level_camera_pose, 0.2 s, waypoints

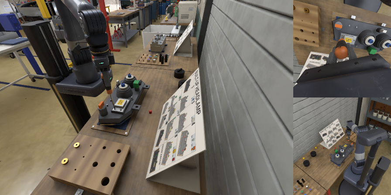R -176 304 499, 0 100 0, -24 0 97, 32. Base. Camera 1417, -2 63 78, 100 3 0
R456576375500600500476500597032 B500500500

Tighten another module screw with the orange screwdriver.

R456576375500600500525500597000
